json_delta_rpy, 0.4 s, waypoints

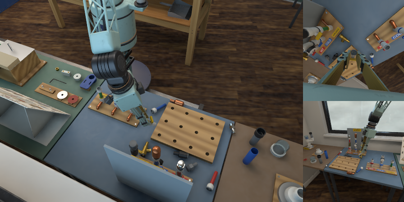R 713 589 153, -13 26 -96, -79 -61 -6, 24. Base. Camera 1169 853 977, -54 -27 -80, -42 91 -2

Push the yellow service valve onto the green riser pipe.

{"arm": {"position": {"x": -1.2, "y": -91.1, "z": 37.8}, "rotation": {"roll": -24.2, "pitch": -16.4, "yaw": 13.9}, "grip": 0.01}}
